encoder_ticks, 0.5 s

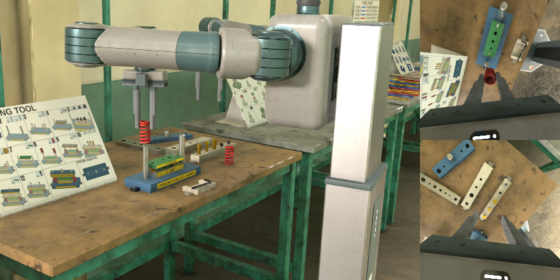R joints 84 60 -77 119 -89 98 -49, 517 -332 228, 0 0 -100, -96 -29 0, 68. L joints 93 34 -91 119 92 -90 12, 505 117 209, -1 1 -100, -96 -28 0, 34. Torso joints 740. Base. Camera -402 1490 579, 43 -87 -24, -89 -45 3
3005,2736,1176,3399,1039,3167,1492,68,3105,2431,1010,3407,3100,1027,2187,34,740,0,0,2048

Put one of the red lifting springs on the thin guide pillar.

3004,2737,1177,3399,1040,3167,1492,68,3102,2394,1013,3369,3095,1029,2187,0,740,0,0,2048
